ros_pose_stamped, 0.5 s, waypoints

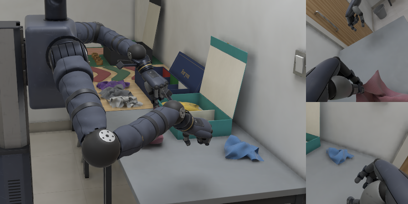R 478 -207 955, 9 49 -86, 99 6 14, 20, tips 16 22 124, 15 70 125, 6 43 73, -10 40 66, -21 39 59. L 424 107 981, 12 -5 -99, -41 90 -10, 0, tips 16 -42 126, 18 -54 126, 7 -45 63, -10 -43 56, -22 -42 51. Base. Camera -38 -1567 1556, 25 92 -31, 97 -25 2
right_pose: {position: {x: 0.4779, y: -0.2069, z: 0.9550}, orientation: {x: -0.651, y: -0.714, z: -0.222, w: 0.136}}
right_gripper: {position: 0.0198}
right_thumb: {thumb_x: 0.0155, thumb_y: 0.0220, thumb_z: 0.1240}
right_index: {index_x: 0.0154, index_y: 0.0703, index_z: 0.1251}
right_middle: {middle_x: 0.0065, middle_y: 0.0433, middle_z: 0.0733}
right_ring: {ring_x: -0.0099, ring_y: 0.0403, ring_z: 0.0655}
right_little: {little_x: -0.0211, little_y: 0.0393, little_z: 0.0589}
left_pose: {position: {x: 0.4245, y: 0.1073, z: 0.9814}, orientation: {x: -0.215, y: 0.974, z: -0.039, w: 0.055}}
left_gripper: {position: 0.0000}
left_thumb: {thumb_x: 0.0158, thumb_y: -0.0415, thumb_z: 0.1260}
left_index: {index_x: 0.0182, index_y: -0.0535, index_z: 0.1263}
left_middle: {middle_x: 0.0065, middle_y: -0.0450, middle_z: 0.0627}
left_ring: {ring_x: -0.0101, ring_y: -0.0432, ring_z: 0.0559}
left_little: {little_x: -0.0219, little_y: -0.0419, little_z: 0.0509}
base: {forward: 0.0000, left: 0.0000, turn_left: 0.000}

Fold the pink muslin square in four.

right_pose: {position: {x: 0.4830, y: -0.1875, z: 0.9710}, orientation: {x: -0.641, y: -0.700, z: -0.269, w: 0.159}}
right_gripper: {position: 0.0205}
right_thumb: {thumb_x: 0.0146, thumb_y: 0.0214, thumb_z: 0.1241}
right_index: {index_x: 0.0148, index_y: 0.0718, index_z: 0.1252}
right_middle: {middle_x: 0.0065, middle_y: 0.0431, middle_z: 0.0741}
right_little: {little_x: -0.0212, little_y: 0.0393, little_z: 0.0600}
left_pose: {position: {x: 0.4485, y: 0.0803, z: 1.0214}, orientation: {x: -0.354, y: 0.930, z: -0.075, w: 0.061}}
left_thumb: {thumb_x: 0.0165, thumb_y: -0.0626, thumb_z: 0.1189}
left_index: {index_x: 0.0199, index_y: -0.0355, index_z: 0.1196}
left_middle: {middle_x: 0.0065, middle_y: -0.0450, middle_z: 0.0626}
left_ring: {ring_x: -0.0103, ring_y: -0.0435, ring_z: 0.0558}
left_little: {little_x: -0.0216, little_y: -0.0419, little_z: 0.0509}
base: {forward: 0.0000, left: 0.0000, turn_left: -0.001}
